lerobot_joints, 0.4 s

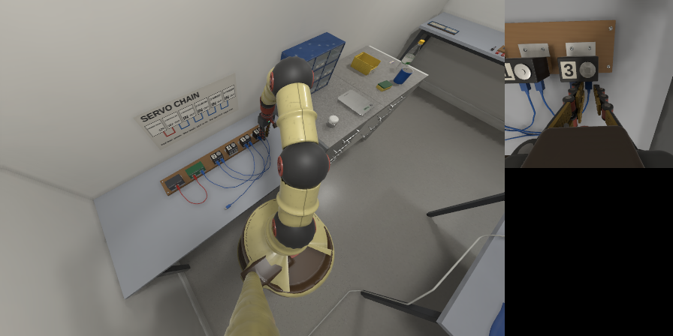R joints 29 28 34 79 0 38 -33, 573 -298 869, 0 0 -100, 8 -100 0, 20. Torso joints 255. Base. Camera 33 152 1728, 39 -26 -88, -55 -84 0
{"j1.pos": 28.8, "j2.pos": 28.4, "j3.pos": 34.4, "j4.pos": 78.8, "j5.pos": -0.3, "j6.pos": 38.1, "j7.pos": -33.1, "grip.pos": 15, "t1.pos": 255.0, "forward.pos": 0.0, "left.pos": 0.0, "turn_left.pos": 0.0}

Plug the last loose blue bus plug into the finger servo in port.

{"j1.pos": 29.4, "j2.pos": 26.1, "j3.pos": 34.6, "j4.pos": 80.8, "j5.pos": -0.3, "j6.pos": 38.3, "j7.pos": -33.8, "grip.pos": 16, "t1.pos": 255.0, "forward.pos": -0.1, "left.pos": -0.1, "turn_left.pos": 0.0}
